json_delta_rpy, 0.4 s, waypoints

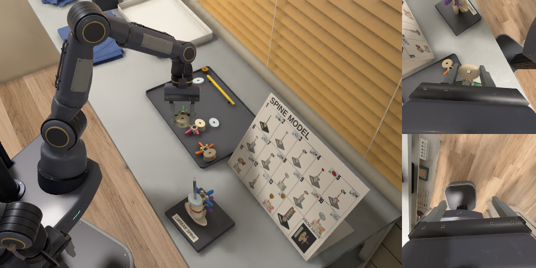R 370 -151 1042, 0 0 -100, 0 -100 0, 110. L 312 459 947, 25 -43 -87, -86 -51 0, 49. Base. Camera 866 -298 1981, -35 55 -76, 85 53 -1

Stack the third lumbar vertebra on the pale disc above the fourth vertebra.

{"right": {"position": {"x": 0.0, "y": -0.1, "z": 0.0}, "rotation": {"roll": 0.1, "pitch": -0.1, "yaw": 0.0}}, "left": {"position": {"x": 93.0, "y": -93.7, "z": 67.3}, "rotation": {"roll": -0.4, "pitch": -0.3, "yaw": -23.4}, "grip": 0.39}}
